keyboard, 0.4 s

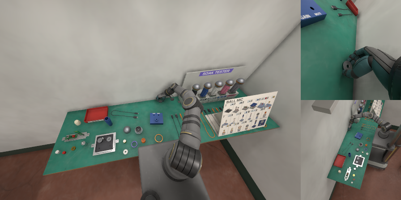R 98 765 609, 0 100 3, -99 0 17, 27, tips 13 19 104, 20 58 105, 5 58 105. Base. Camera 1557, 0 78 63, 100 0 0

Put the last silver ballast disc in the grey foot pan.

> r17 x15 thumb 0 -2 1
